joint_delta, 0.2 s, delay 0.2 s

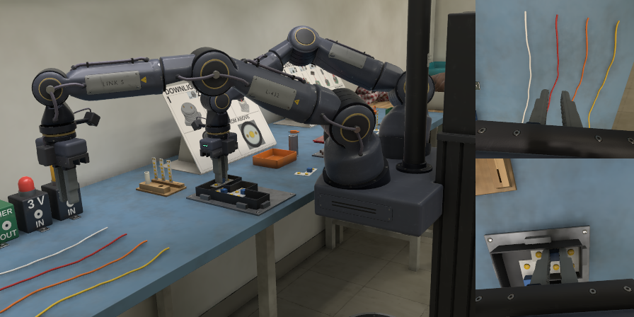R joints -34 76 24 60 -42 68 -112, 445 212 35, 0 0 -100, 0 -100 0, 13. L joints 48 51 -13 23 -2 90 35, 420 713 142, -1 0 -100, -100 0 1, 18. Torso joints 468. Base. Camera -488 1276 486, 61 -75 -27, -78 -62 -6

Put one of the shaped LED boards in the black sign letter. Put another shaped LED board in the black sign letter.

R500507498499498495501494 B500500500
